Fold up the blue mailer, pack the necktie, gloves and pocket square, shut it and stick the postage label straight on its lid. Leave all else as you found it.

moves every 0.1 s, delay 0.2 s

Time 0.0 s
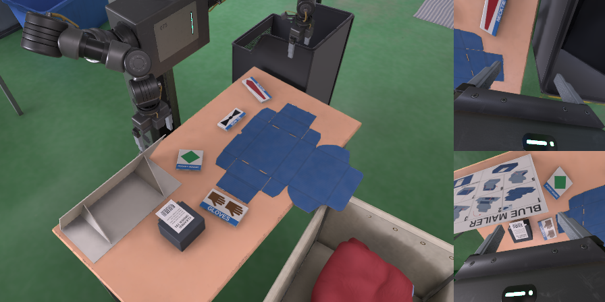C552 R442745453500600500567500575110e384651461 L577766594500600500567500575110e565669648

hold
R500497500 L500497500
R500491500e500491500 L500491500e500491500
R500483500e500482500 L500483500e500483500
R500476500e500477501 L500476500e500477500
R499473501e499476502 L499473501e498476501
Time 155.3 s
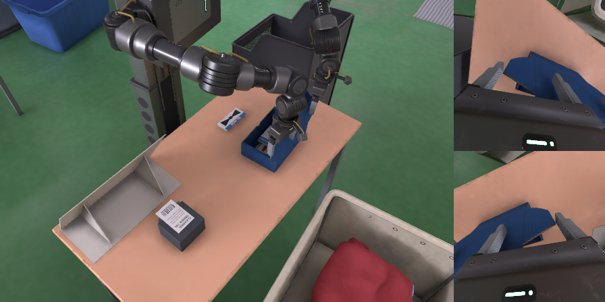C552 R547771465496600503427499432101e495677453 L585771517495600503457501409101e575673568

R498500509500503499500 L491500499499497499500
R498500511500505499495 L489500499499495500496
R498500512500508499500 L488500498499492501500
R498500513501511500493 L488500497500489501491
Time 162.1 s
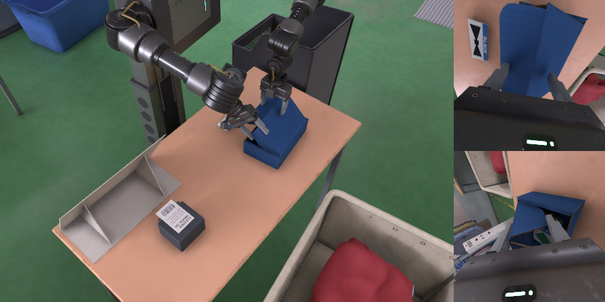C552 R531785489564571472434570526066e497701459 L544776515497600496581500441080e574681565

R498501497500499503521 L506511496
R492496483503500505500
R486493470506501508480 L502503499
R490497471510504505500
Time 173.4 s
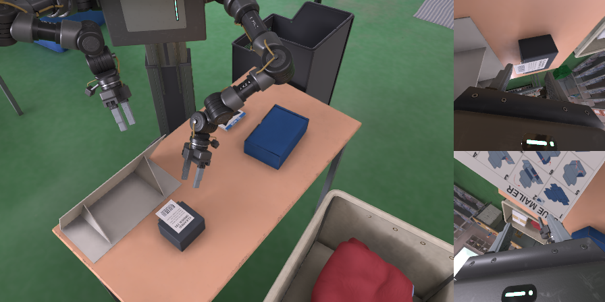C552 R422733454531578446509554583070e347652476 L464785433476573436560460431066e538706493

L484504493
L493501498
hold
hold
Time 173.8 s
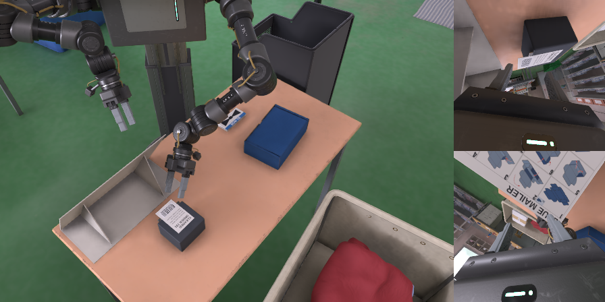C552 R422733454531578446509554583070e347652476 L452789426478564427568456441066e526714491

hold
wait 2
L499499500
hold
hold
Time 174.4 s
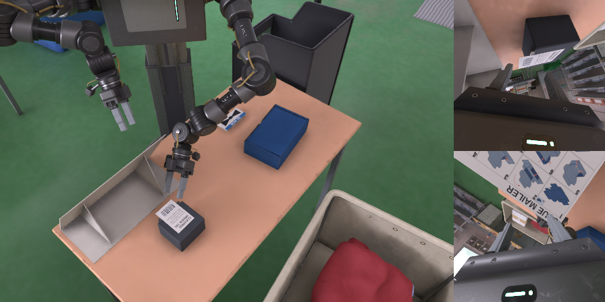C552 R422733454531578446509554583070e347652476 L452789426477564427568456441066e526714491

hold
L498500497
L497502493
L495511483500499500500
L492520475
L492523475
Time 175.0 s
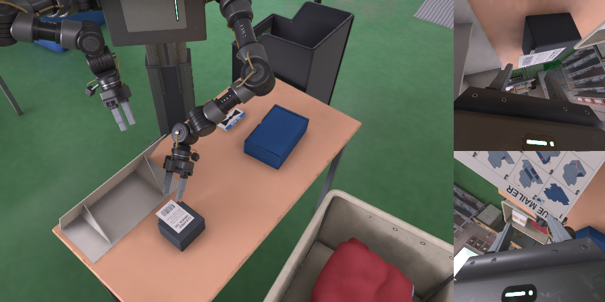C552 R422733454531578446509554583070e347652476 L451790424477564426568456441066e523716491

L493519479
L496513485
L497508490
L500502494
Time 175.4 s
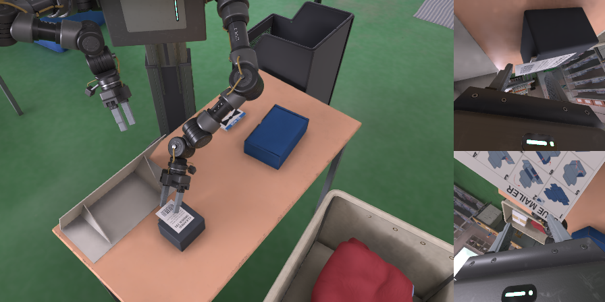C552 R422733454531578446509554583070e347652476 L448797415478564426568456442066e515720491

L502496497
L504491497e504491497
L503489498500500500488
L503486498
